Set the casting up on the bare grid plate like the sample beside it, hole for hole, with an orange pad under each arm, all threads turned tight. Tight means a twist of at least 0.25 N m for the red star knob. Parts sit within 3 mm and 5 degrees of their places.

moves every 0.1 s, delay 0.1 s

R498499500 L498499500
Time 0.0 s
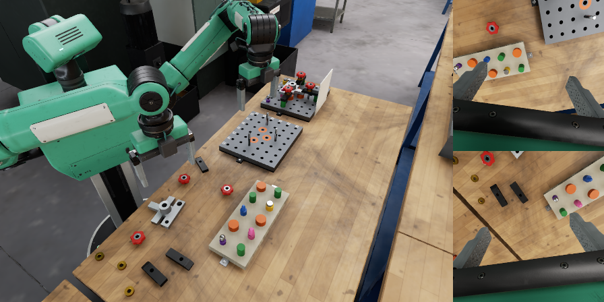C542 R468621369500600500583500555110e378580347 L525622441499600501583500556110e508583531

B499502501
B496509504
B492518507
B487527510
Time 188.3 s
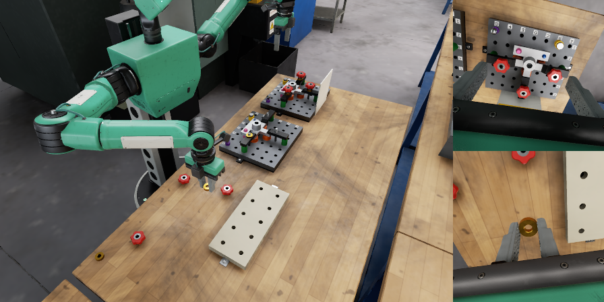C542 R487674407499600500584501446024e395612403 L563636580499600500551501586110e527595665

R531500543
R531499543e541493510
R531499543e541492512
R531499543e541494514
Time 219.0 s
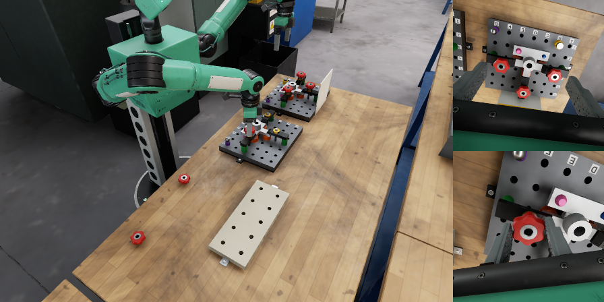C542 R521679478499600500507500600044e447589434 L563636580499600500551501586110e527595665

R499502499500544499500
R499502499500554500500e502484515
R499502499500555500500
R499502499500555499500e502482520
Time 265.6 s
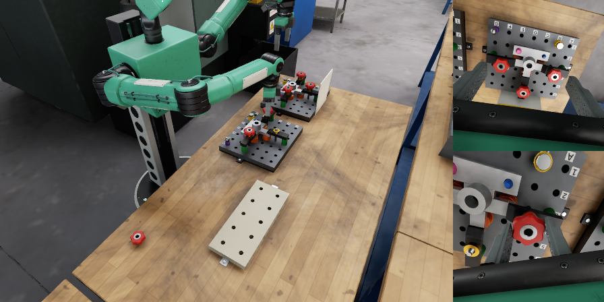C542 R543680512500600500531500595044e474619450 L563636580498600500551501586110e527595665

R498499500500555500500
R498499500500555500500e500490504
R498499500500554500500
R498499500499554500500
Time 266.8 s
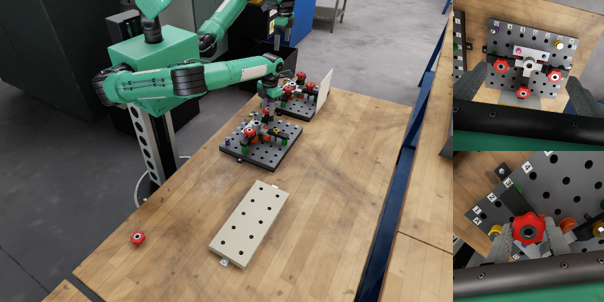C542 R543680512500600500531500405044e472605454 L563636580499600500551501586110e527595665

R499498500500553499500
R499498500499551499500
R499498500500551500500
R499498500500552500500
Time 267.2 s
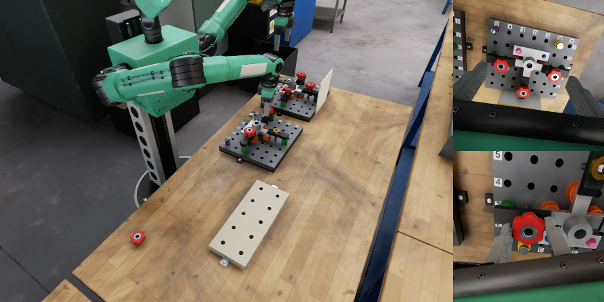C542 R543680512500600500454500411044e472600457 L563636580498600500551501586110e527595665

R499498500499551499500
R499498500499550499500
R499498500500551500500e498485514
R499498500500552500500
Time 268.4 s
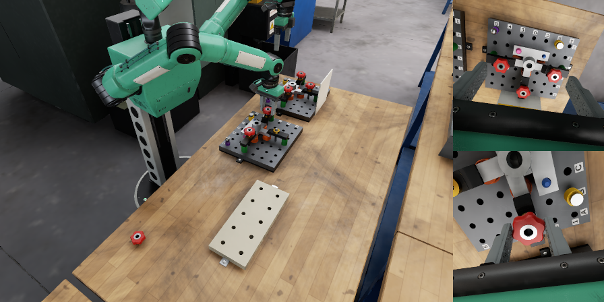C542 R543680512500600500425500566044e469585471 L563636580498600500551501586110e527595664

R499498500500499500511
R499499500500496500500
R499499500500477499500
R498500499500456500500
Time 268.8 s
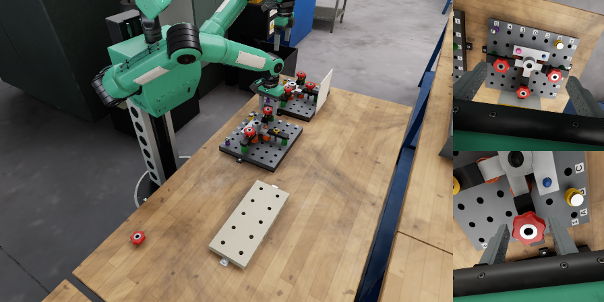C542 R543680512500600499416500554055e469586469 L563636580499600500551501586110e527595665

R498500499500446500500
R498499500500445500500
R498499500500445500500
R499499500500446500500
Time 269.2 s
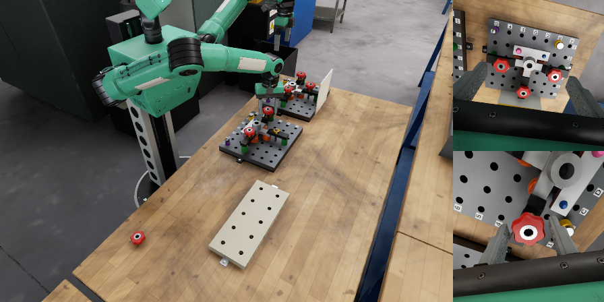C542 R543680512500600500403500475055e471593462 L563636580498600500551501586110e527595665

R499499500500445500500
R498499500500445500500
R498499500500446500500
R498499500500445500500e503513494
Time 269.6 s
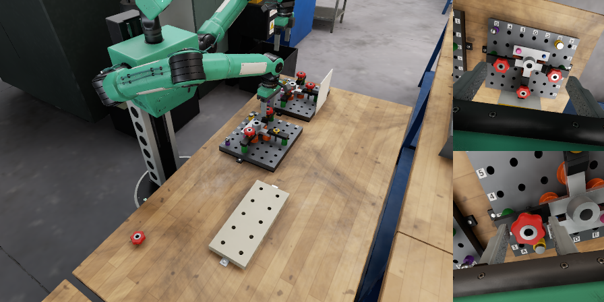C542 R543680512500600500454500411055e472601457 L563636580498600500551501586110e527595665

R499499500500445500500
R499499500500445500500
R498500499500445500500
R498499500500445500500
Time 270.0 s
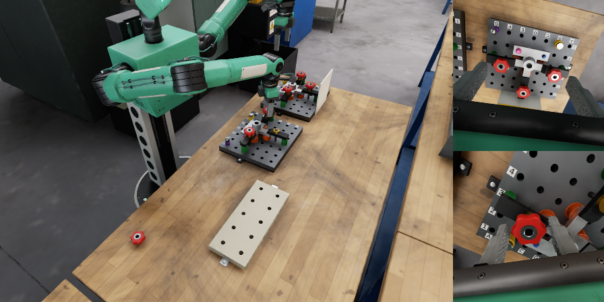C542 R543680512500600499536500407055e472606454 L563636580498600500551501586110e527595665

R499499500500445500500
R499500500500445500500
R498499500500445500500e502510498
R498499500500445500500
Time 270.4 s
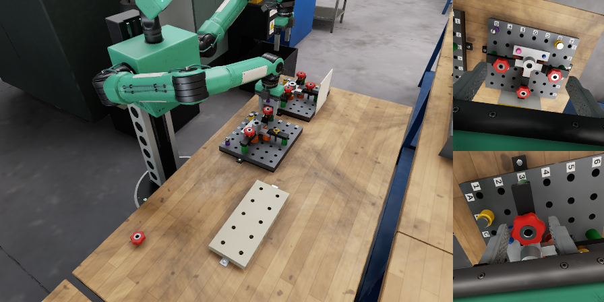C542 R543680512500600499593500464055e473612452 L563636580498600500551501586110e527595665

R499499500500446500500
R498499500500446501500
R498499500500445500500
R499499500500445500500
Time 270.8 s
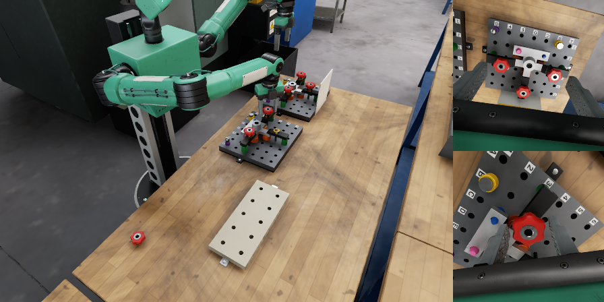C542 R543680512500600500589500545055e473616450 L563636580498600500551501586110e527595665

R499499499500445500500e502508500
R499499500500447500500
R498499500500456500500
R498499500500469500500
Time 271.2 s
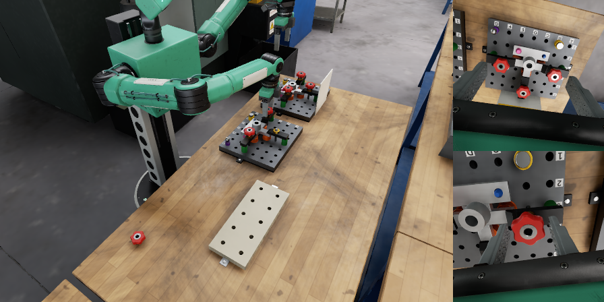C542 R543680512500600500533500594055e474619450 L563636580498600500551501586110e527595665

R498499500500484500500
R499499500500495500500
R499499500
R498499500500500500460
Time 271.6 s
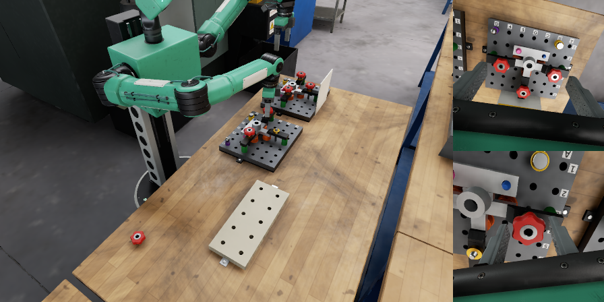C542 R543680512500600500519500598055e474620450 L563636580498600500551501586110e527595665

R498499500500500500460
R499499500500500500460
R499499500500500500490
R499499500500504500490
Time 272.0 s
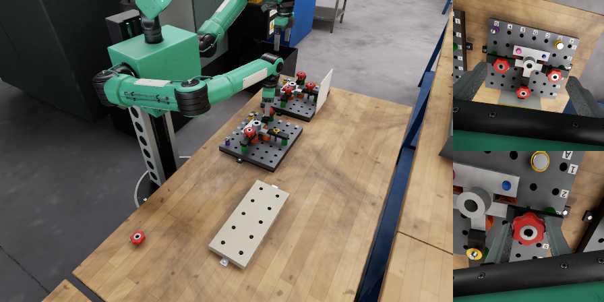C542 R543680512500600500519500598044e474620450 L563636580499600500551501586110e527595665

R499499500500524500490
R499499500500544500500
R499499500500553500500
R499499500500555499500e500490504
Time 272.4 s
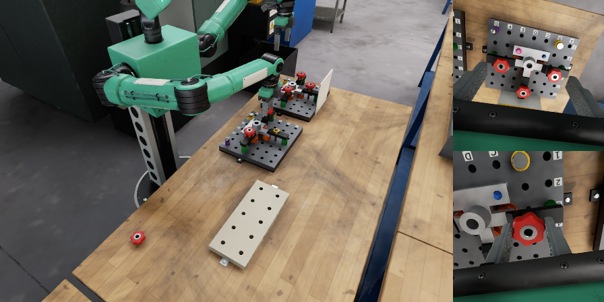C542 R543680512500600500568500573044e474618450 L563636580499600500551501586110e527595665

R499499500500555499500
R499499500500555500500
R499499500500554500500
R499499500499555499500
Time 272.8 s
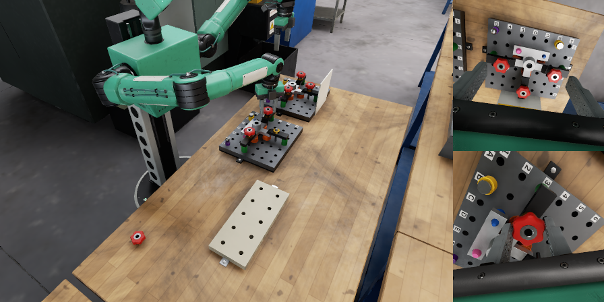C542 R543680512500600500600500499044e473614451 L563636580499600500551501586110e527595665

R499499500499555500500
R499499500500555500500e499488505
R499499500500554499500
R498499500500555499500
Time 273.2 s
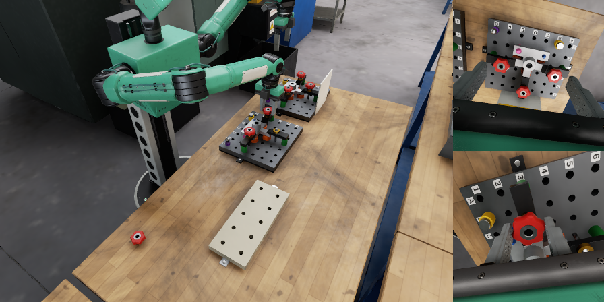C542 R543680512500600500566500425044e473609453 L563636580498600500551501586110e527595665

R498499500500555499500
R498499500500555500500
R498498500499555500500
R498498500499554500500
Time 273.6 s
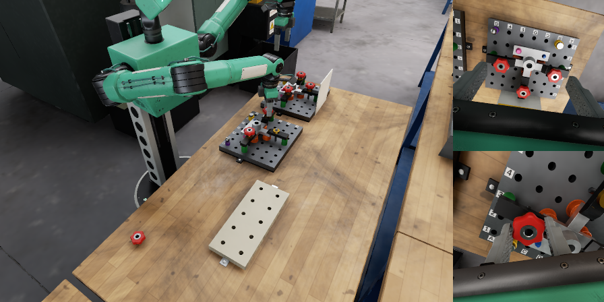C542 R543680512500600500488500401044e472604455 L563636580498600500551501586110e527595665

R498498500499555500500e499485511
R499498500499555500500
R499498500499554500500
R499498500499555500500
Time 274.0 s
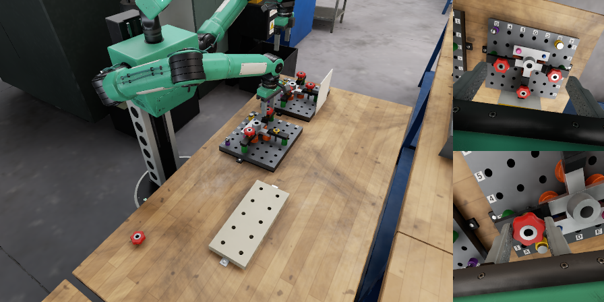C542 R543680512500600500418500442044e471597459 L563636580499600500551501586110e527595665

R499498500499555500500
R499498500499555500500
R499498500500555500500
R499498500500553500500e498484519
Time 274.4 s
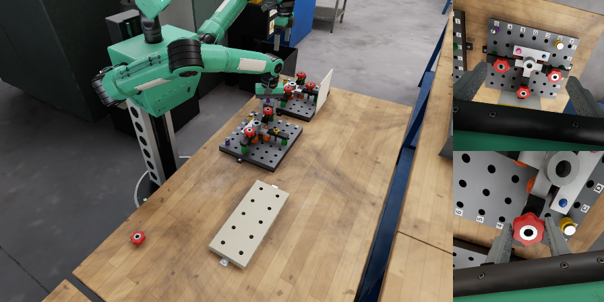C542 R543680512500600500403500522044e470590464 L563636580499600500551501586110e527595665

R499498500499543500500
R499498500499532500500
R499498500500518500500
hold
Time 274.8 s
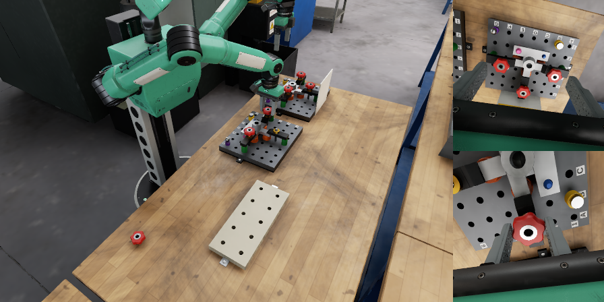C542 R543680512500600499425500566044e469586470 L563636580498600500551501586110e527595665

hold
R499498500500500500511
R499499500500496500500
R499500500500476500500
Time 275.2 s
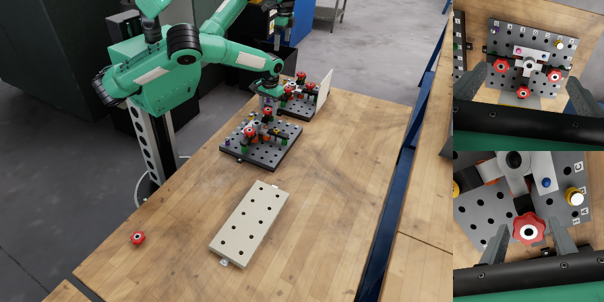C542 R543680512499600499424500565055e470586470 L563636580498600500551501586110e527595665

R498500500500456500500
R498499499500447500500
R498499499500445500500
R499499500500445500500
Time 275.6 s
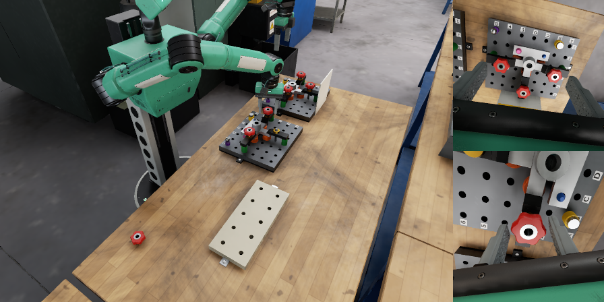C542 R543680512500600499400500496055e470592463 L563636580499600500551501586110e527595665

R499499500500446500500
R498499500500446500500
R498499500500445500500
R498500500500445500500
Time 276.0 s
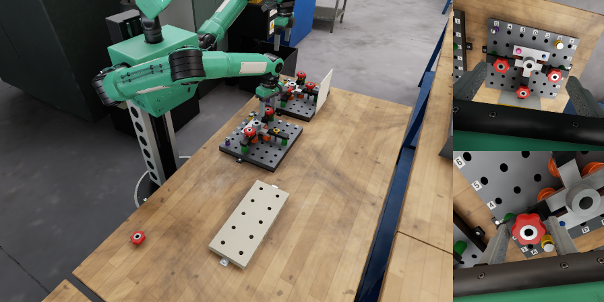C542 R543680512500600499436499423055e472599458 L563636580498600500551501586110e527595665

R499500500500445500500
R499499500500445500500
R498499500500445500500
R498499500500445500500e503512497
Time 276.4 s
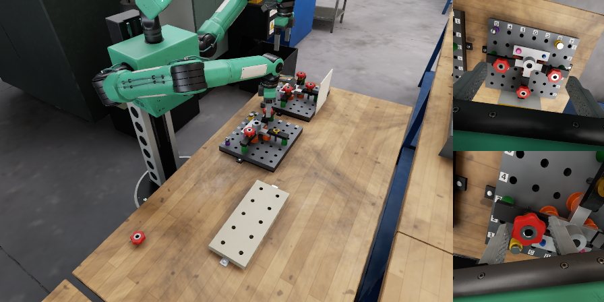C542 R543680512500600500514499401055e472606454 L563636580498600500551501586110e527595665

R498499500500445500500
R499499500500445500500
R498499500500445500500
R499499500500445500500
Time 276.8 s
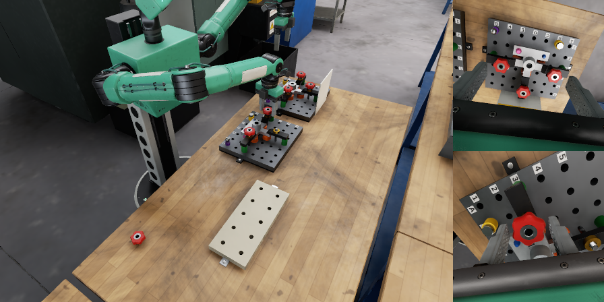C542 R543680512500600500583500444055e473611452 L563636580498600500551501586110e527595665

R498499500500445501500
R499499500500445500500e503510500
R499499500500446500500
R498499499500445500500
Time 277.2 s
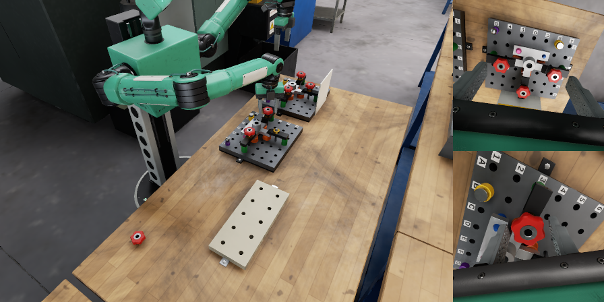C542 R543680512500600499597500524055e473615451 L563636580498600500551501586110e527595665

R498500499500445500500
R499499500500446500500
R499499501500447500500
R498499500500457500500e502503502
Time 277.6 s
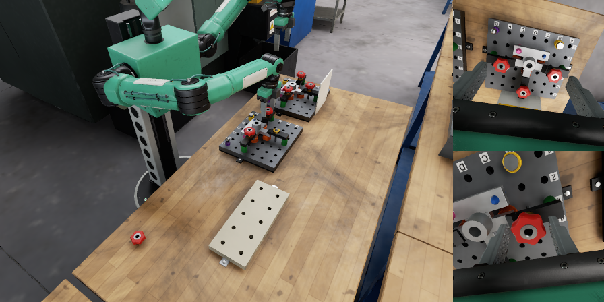C542 R543680512500600500548500588055e474620450 L563636580498600500551501586110e527595665

R498499500500468500500
R499499500500483500500
hold
hold
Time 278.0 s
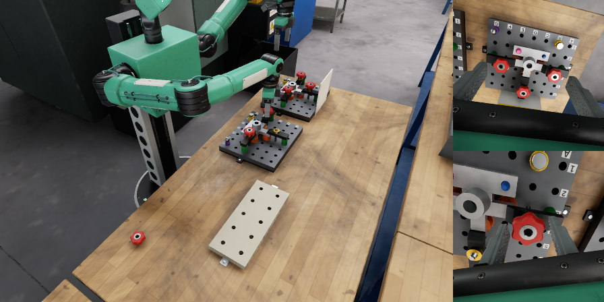C542 R543680512500600500520500598055e474620450 L563636580499600500551501586110e527595665

R498499500500501500460
R498499500500500500460
R498499499500500500460
R498499500500500500490
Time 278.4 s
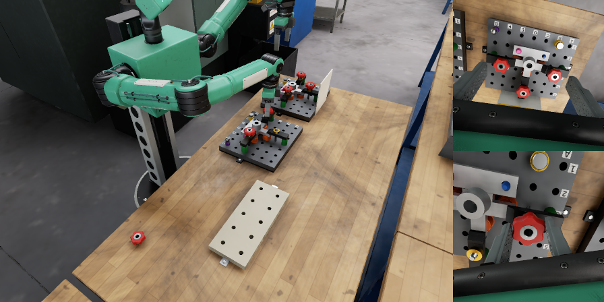C542 R543680512500600500520500598044e474620450 L563636580498600500551501586110e527595665

R498499500500504500490
R499499500500523500490
R499499500500544500500
R499498500500553499500
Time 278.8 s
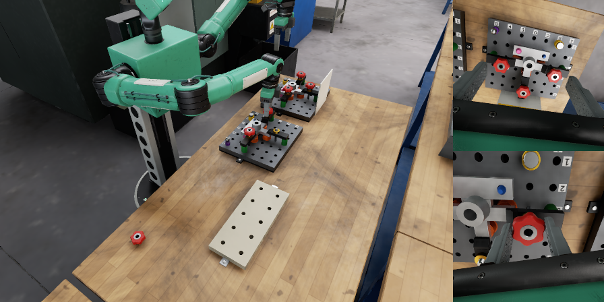C542 R543680512500600500553500585044e474619450 L563636580499600500551501586110e527595665

R499498500500554499500
R499498500500556499500
R499498500500556500500
R499498500500555500500
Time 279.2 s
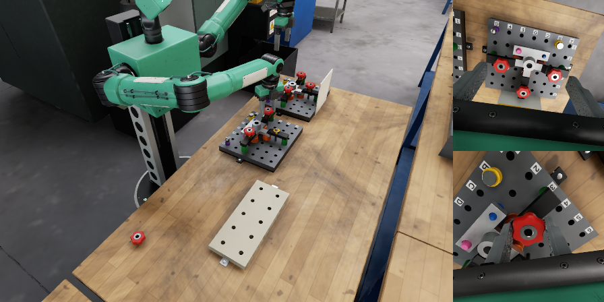C542 R543680512500600500598500518044e473616451 L563636580498600500551501586110e527595665

R499498500499554499500e499487505
R499498500499555499500
R499498500500555500500
R499498500500555499500
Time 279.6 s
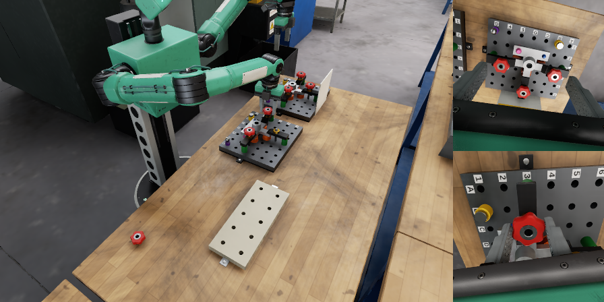C542 R543681512500600500580500440044e473611452 L563636580498600500551501586110e527595665

R499498500500555499500
R499498500500555499500
R499498500499555499500
R499498500499555499500e499485509
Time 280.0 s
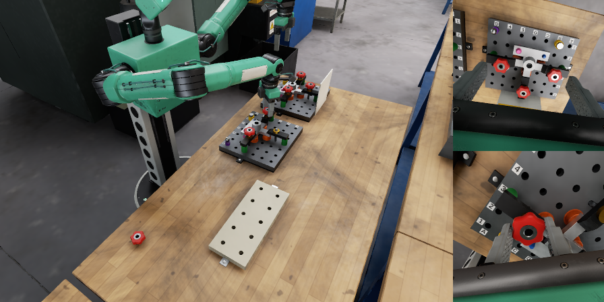C542 R543681512500600500508500400044e472606454 L563636580498600500551501586110e527595665

R499498500499554499500
R499498500499554499500
R499498500499555500500
R499498500499555500500
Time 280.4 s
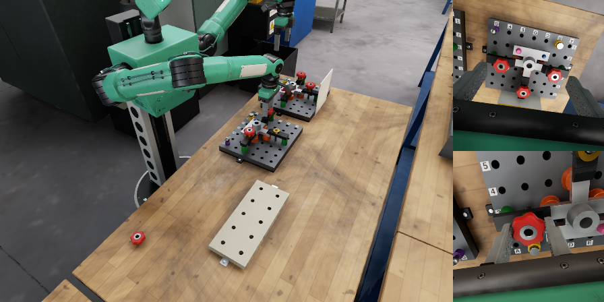C542 R543681512500600500432500427044e472600457 L563636580499600500551501586110e527595665

R499498500499556500500e498483514
R499498500499555500500
R499498500499555500500
R499498500499555500500
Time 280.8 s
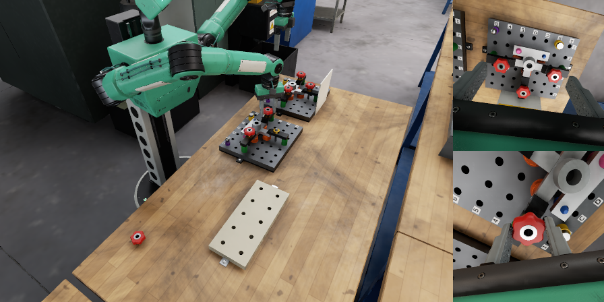C542 R543681512500600500400500503044e471593463 L563636580499600500551501586110e527595665

R499497500499552500500
R499497500500543500500
R499497500500531500500
R499497500500516500500
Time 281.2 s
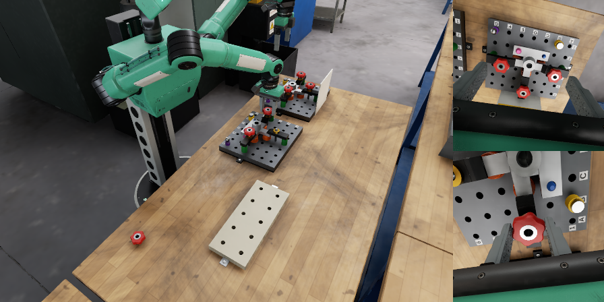C542 R543681512500600500422500562044e470587468 L563636580498600500551501586110e527595665

hold
R499497500500501500500
hold
hold
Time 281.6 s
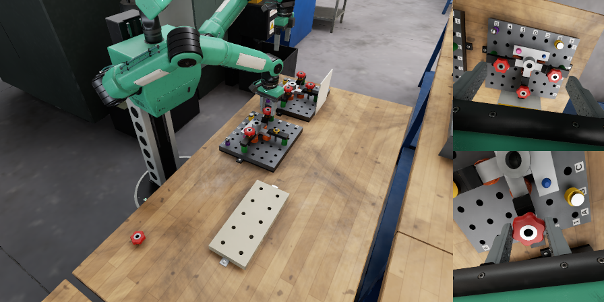C542 R543681512500600500425500567044e470587469 L563636580498600500551501586110e527595665

R499498500500499500511
R499498500500495500500
R498499500500476500500
R498500499500456500500
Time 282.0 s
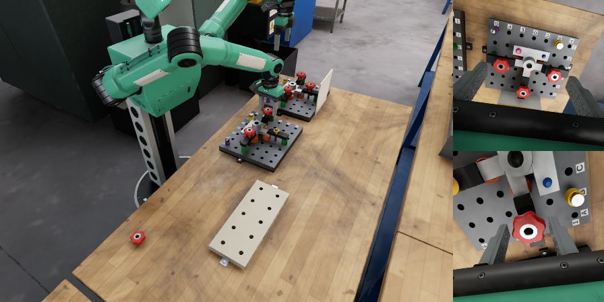C542 R543680512500600500416500554055e470588467 L563636580499600500551501586110e527595665

R498500499500447500500
R499499500500445500500
R498499500499446500500
R498499500499445500500
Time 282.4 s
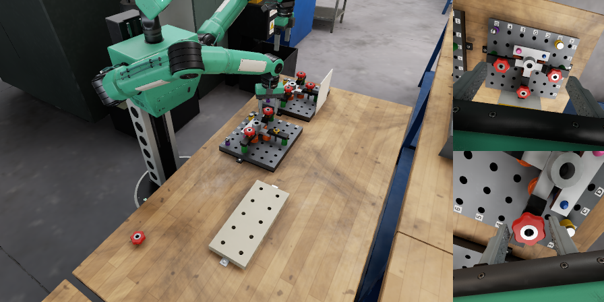C542 R543680512500600499403500476055e471595461 L563636580498600500551501586110e527595665

R498499500500445500500
R499499500500446500500
R499500500500445500500
R498500500500445501500e503514495
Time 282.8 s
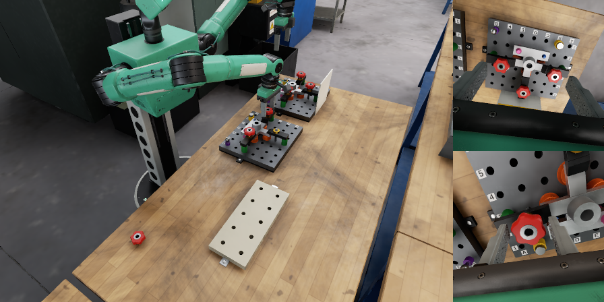C542 R543681512500600499454499411055e472602456 L563636580498600500551501586110e527595665

R498499500500446500500
R499498500500445500500
R499499500500445500500
R498500499500445500500
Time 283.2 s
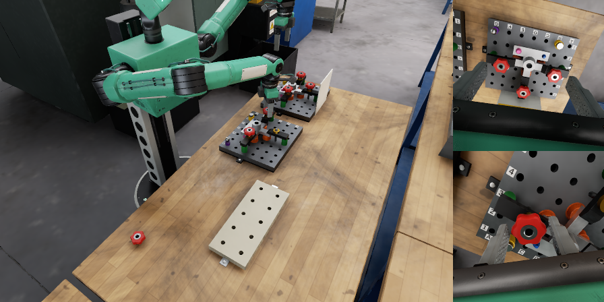C542 R543680512500600499536499407055e473608453 L563636580499600500551501586110e527595665

R498499500500446500500
R499499500500446500500
R498499500500446500500e503511499
R498499500500445500500
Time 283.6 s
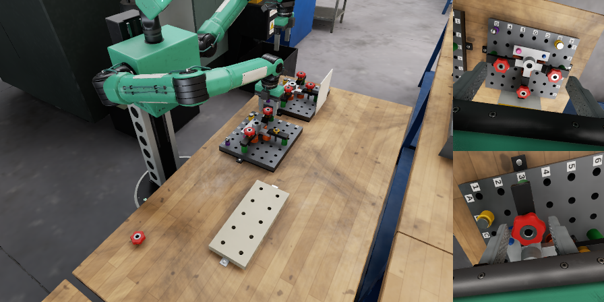C542 R543681512500600499593500463055e473613451 L563636580498600500551501586110e527595665

R498499500500445500500
R499499500500445500500
R499499500500445501500
R499499500500445501500e502507501
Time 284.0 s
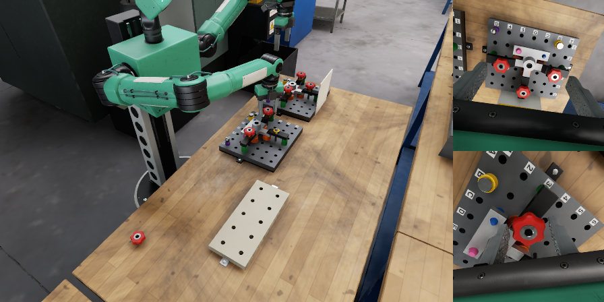C542 R543681512500600500590500544055e474618450 L563636580499600500551501586110e527595665

R498499500500445500500
R498499500500448500500
R499499499500457500500
R499499500500469500500
